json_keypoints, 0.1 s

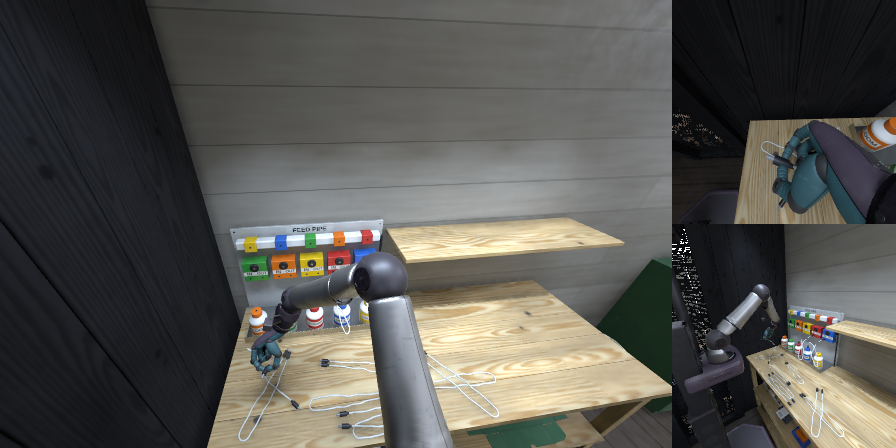R 441 298 217, -57 -6 -82, 32 90 -29, 2, tips 18 34 106, 19 57 108, 6 45 62, -10 43 56, -22 42 51. Base. Camera 34 143 929, 87 -12 -47, -13 -99 0
{"arm": {"points": [508.8, 305.5, 315.8, 437.5, 288.4, 220.2, 444.4, 307.8, 214.0], "thumb": [17.9, 34.3, 106.2], "index": [18.9, 56.5, 108.1], "middle": [6.4, 45.1, 62.4], "ring": [-10.1, 43.3, 55.9], "little": [-21.8, 41.7, 51.0]}, "base": [0.0, 0.0, 0.000]}

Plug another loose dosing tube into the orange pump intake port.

{"arm": {"points": [520.6, 298.2, 343.5, 445.0, 292.2, 250.0, 454.7, 308.2, 243.2], "thumb": [20.1, 53.1, 95.1], "index": [22.2, 39.0, 96.4], "middle": [6.4, 44.9, 63.0], "ring": [-10.2, 43.0, 55.7], "little": [-21.2, 40.8, 51.1]}}
